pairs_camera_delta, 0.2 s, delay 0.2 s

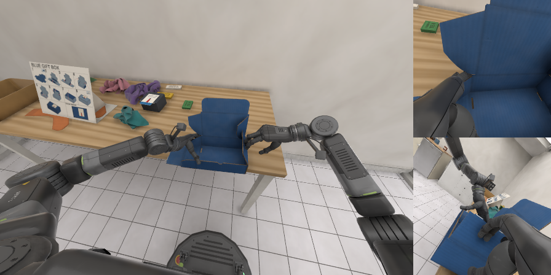R 192 45 554, -44 54 72, -88 -41 -24, 54, tips 15 11 124, 23 79 125, 6 80 125, -10 40 66, -21 39 60. L -21 61 629, 70 59 39, -5 59 -80, 96, tips 16 32 109, 20 -128 108, 4 -126 111, -12 -123 112, -31 -125 83. Base. Head 10 45. Camera 1359, -1 -67 -74

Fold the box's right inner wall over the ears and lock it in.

R: position x=-27 y=+11 z=+18 rotation rx=-1.4 ry=+5.5 rz=-4.8 grip=+15 thumb thumb_x=+0 thumb_y=-3 thumb_z=+0 index index_x=+1 index_y=+10 index_z=+0 middle middle_x=+0 middle_y=+12 middle_z=+1 ring ring_x=+0 ring_y=+0 ring_z=+0 little little_x=+0 little_y=+0 little_z=-1 | L: position x=+2 y=+2 z=+1 rotation rx=+0.2 ry=+0.2 rz=+0.3 thumb thumb_x=-1 thumb_y=-2 thumb_z=+2 index index_x=+1 index_y=+2 index_z=+2 middle middle_x=+0 middle_y=+1 middle_z=+0 ring ring_x=+0 ring_y=+0 ring_z=+0 little little_x=+0 little_y=+0 little_z=+0 | base forward=+0 left=+0 turn_left=+0.0 | head pan=-0.1 tilt=-0.1
